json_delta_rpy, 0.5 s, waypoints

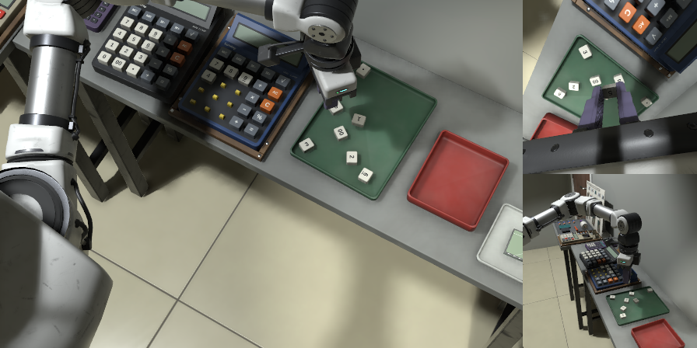R 690 -138 94, 0 0 -100, 58 81 0, 19. Camera 162 -487 1278, 28 28 -92, 59 -81 -6

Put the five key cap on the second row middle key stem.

{"arm": {"position": {"x": -44.6, "y": 140.3, "z": 2.2}, "rotation": {"roll": 0.2, "pitch": 0.1, "yaw": 34.1}, "grip": 0.00}}
